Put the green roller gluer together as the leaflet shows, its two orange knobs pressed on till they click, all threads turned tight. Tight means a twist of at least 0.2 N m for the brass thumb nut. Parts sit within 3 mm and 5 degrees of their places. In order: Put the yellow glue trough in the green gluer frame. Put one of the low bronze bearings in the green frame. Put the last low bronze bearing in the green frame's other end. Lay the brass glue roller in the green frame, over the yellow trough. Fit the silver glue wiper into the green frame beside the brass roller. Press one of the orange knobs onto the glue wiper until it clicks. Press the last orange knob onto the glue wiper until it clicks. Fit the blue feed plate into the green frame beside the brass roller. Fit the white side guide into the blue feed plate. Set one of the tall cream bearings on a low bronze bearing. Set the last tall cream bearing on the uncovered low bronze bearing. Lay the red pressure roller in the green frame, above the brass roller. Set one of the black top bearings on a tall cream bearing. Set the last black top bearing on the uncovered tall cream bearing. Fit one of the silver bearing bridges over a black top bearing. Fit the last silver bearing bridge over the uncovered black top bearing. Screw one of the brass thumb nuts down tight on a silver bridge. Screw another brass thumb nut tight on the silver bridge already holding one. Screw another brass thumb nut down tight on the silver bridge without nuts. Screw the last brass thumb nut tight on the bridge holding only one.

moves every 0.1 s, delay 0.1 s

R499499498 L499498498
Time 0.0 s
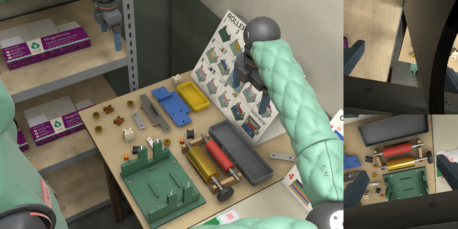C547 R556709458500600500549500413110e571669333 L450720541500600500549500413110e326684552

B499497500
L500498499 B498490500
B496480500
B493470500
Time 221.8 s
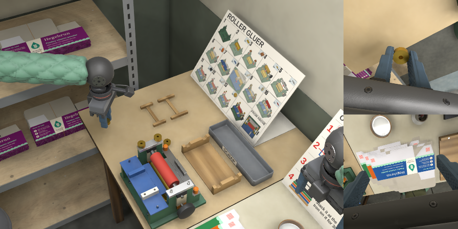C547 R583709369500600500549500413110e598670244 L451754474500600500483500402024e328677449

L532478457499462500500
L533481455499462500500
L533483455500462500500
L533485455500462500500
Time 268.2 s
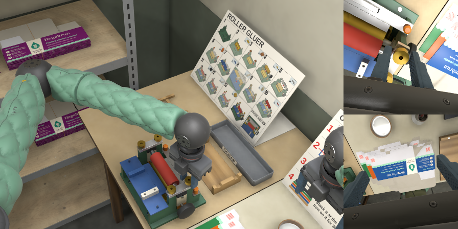C547 R583709369500600500549500413110e598669244 L514749415500600500578500437030e402705473

L499499499500443500500e505503499
L500498499500443500500
L500498499500442500500
L500498499500446500500
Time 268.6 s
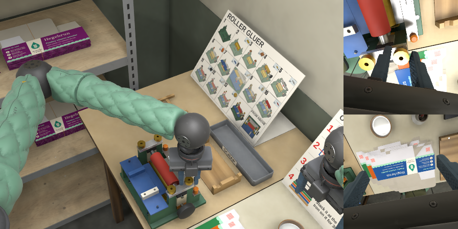C547 R583708369500600500549500413110e598669244 L514749415500600500599500516030e402705472

L499498499500466500500e503501500
hold
hold
L500499498500500500470
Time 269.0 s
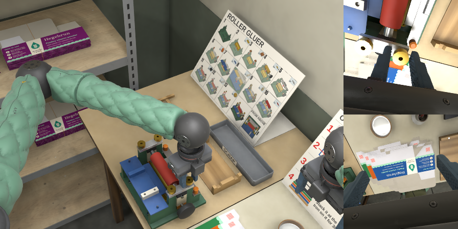C547 R583709369500600500549500413110e598669244 L514749416500600500584500554030e402706472

hold
hold
hold
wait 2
L499498499500524500500
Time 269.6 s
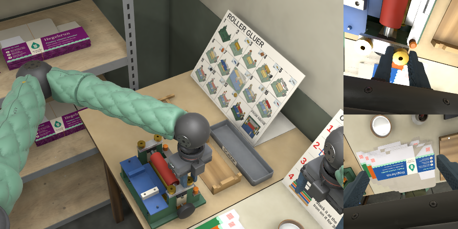C547 R583709369500600500549500413110e598669244 L514749415500600500584500554024e402706472

L499498499500547500500
L499498498500557500500
L499498498500558500500e505499500
L499498498500557500500
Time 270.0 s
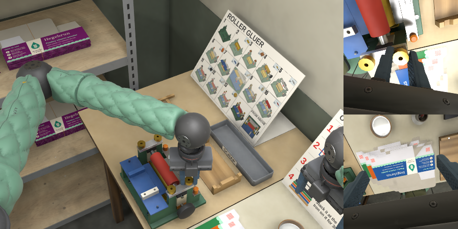C547 R583709369500600500549500413110e598669244 L514749415500600500600500493024e402706472

L499498498500558499500
L499498498500558500500
L499498498500557500500e505499500
L499498498500557500500
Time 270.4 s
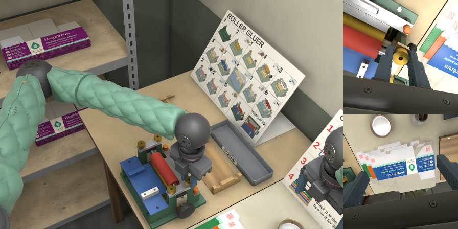C547 R583708369500600500549500413110e598669244 L514749415500600500562500422024e402705472

L498498499500558500500
L498498499500558500500e503500500
L498498499500557500500
L498498499500557500500
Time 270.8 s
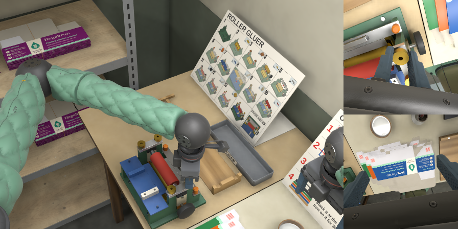C547 R583708369500600500549500413110e598669244 L514749415500600499483499401024e402704473

L498498499501558500500e505499500
L499498499501557500500
L499498499501558500500
L499498500501558500500
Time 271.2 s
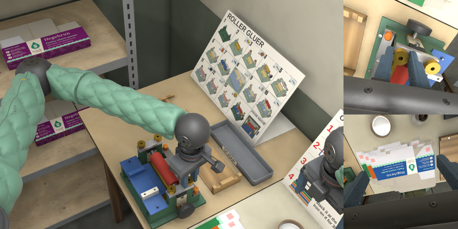C547 R583708369500600500549500413110e598669244 L514749415500600499415500447024e402703473

L499498500501557500500e505498500
L499498500501557500500
L499498500501558500500
L499498500501559500500
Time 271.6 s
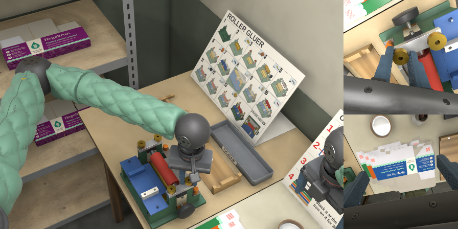C547 R583708369500600500549500413110e598669244 L514749415500600500404500527024e402702473

L499497500500558500500e504499500
L499497500500558500500
L499497500501558500500
L500497499501558499500
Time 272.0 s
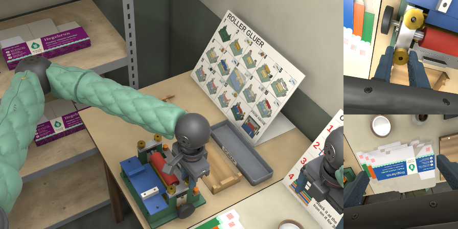C547 R583709369500600500549500413110e598669244 L514749415500600500456500590024e402702473

L500497499500554500510e504497501
L500497499500535500506
L500497499500514500500
hold
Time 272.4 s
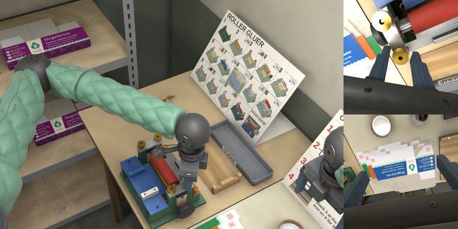C547 R583709369500600500549500413110e598669244 L514749415500600500516500599030e402701473

L499499499501496500500
L499499499501476500500
L500499499500455500500
L500498498500444500500
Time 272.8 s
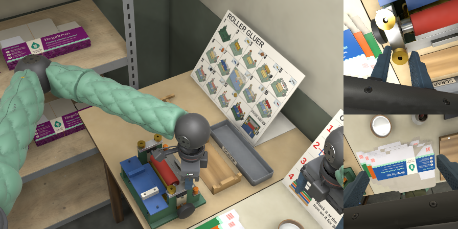C547 R583708369500600500549500413110e598669244 L514749415500600500495500600030e402701473

L499498498500443500500
L499498499500443500500e505502499
L500498499500442500500
L500498499501443500500
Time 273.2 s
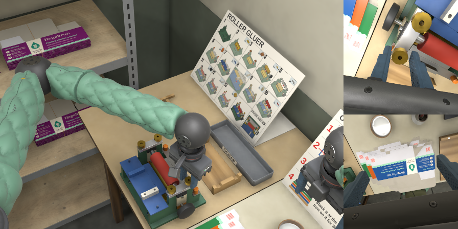C547 R583708369500600500549500413110e598669244 L514749415500600500422500563030e402702473

L500499498501443500500
L500499498500442500500e504502500
L499499498500442500500
L499498499500442500500
